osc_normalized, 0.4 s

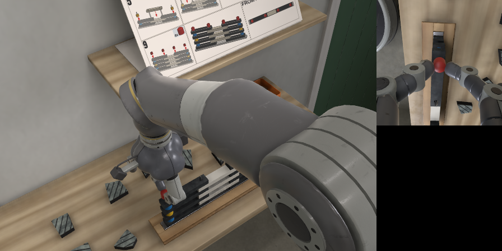R 555 259 150, 2 1 -100, 92 40 2, 13, tips 0 -19 176, 30 100 174, 0 18 178, -30 99 174. Base. Camera 64 249 847, 69 -7 -72, -17 -98 -6

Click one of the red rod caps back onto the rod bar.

[-0.001, -0.013, -0.008, 0.000, 0.000, 0.000, 1.00, 0.000, 0.053, -0.022, 0.000, -0.002, -0.002, 0.000, -0.086, -0.040, 0.000, 0.000, 0.003, 0.000, 0.000, 0.000]
